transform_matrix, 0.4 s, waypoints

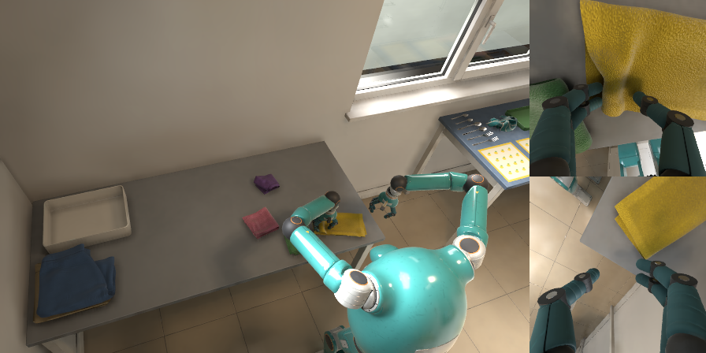R 428 -197 114, 5 4 -100, 78 62 6, 51, tips 0 -35 145, 12 33 147, -12 33 147. L 473 67 26, 0 -2 -100, -24 -97 2, 42, tips 0 30 146, 12 -29 147, -12 -29 147. Base. Camera -354 760 1567, 60 -25 -76, -32 -95 7
right matrix: -0.621 0.782 0.050 0.428 0.784 0.619 0.038 -0.197 -0.001 0.063 -0.998 0.114; gripper: 0.051; thumb: 0.000 -0.035 0.145; index: 0.012 0.033 0.147; middle: -0.012 0.033 0.147
left matrix: 0.971 -0.240 -0.005 0.473 -0.240 -0.971 -0.023 0.067 0.001 0.023 -1.000 0.026; gripper: 0.042; thumb: 0.000 0.030 0.146; index: 0.012 -0.029 0.147; middle: -0.012 -0.029 0.147
base: 0.000 0.000 0.000

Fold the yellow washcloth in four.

right matrix: -0.609 0.792 0.051 0.428 0.794 0.608 0.036 -0.197 -0.002 0.062 -0.998 0.114; thumb: 0.000 -0.034 0.145; index: 0.012 0.034 0.147; middle: -0.012 0.034 0.147
left gripper: 0.026; thumb: 0.000 0.022 0.146; index: 0.012 -0.020 0.147; middle: -0.012 -0.021 0.147
base: 0.001 0.000 0.000
